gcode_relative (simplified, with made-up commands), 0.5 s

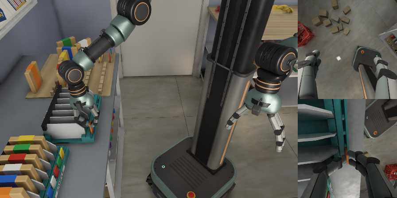R 512 -176 74, -6 13 -99, -80 59 12, 0, tips 0 -9 145, 12 8 146, -12 8 146. L 204 309 221, 16 16 -98, 21 -97 -12, 126, tips 0 75 145, 12 -74 147, -12 -74 147. Base. Camera 724 472 741, -47 -60 -65, -78 62 0

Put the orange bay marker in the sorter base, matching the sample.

T1 G91 G1 X-0.1 Y-0.6 Z-9.0 A0.0 B0.0 C0.0 S0.0
